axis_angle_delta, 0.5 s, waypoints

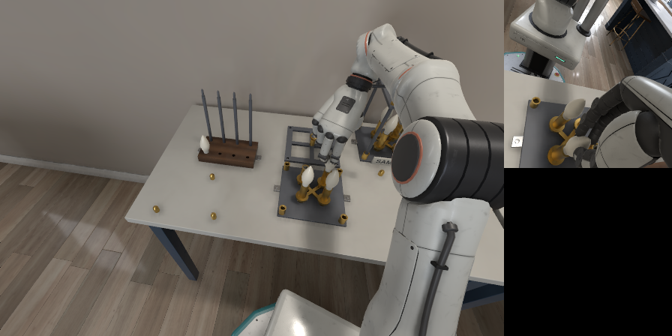R 554 184 990, 8 -2 -100, -97 23 -8, 14, tips 22 49 176, 34 84 178, 8 85 177, -14 61 79, -31 59 72. Base. Head 27 49. Camera 11 192 1487, 58 29 -76, 45 -89 0

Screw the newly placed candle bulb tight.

position: 0.1 0.0 0.1; rotation: 0.00 -0.02 1.00 27.8; gripper: 2.2; thumb: 0.0 -0.4 0.0; index: 0.0 0.5 0.0; middle: 0.0 0.5 0.0; ring: 0.0 0.0 0.0; little: 0.1 0.0 0.0
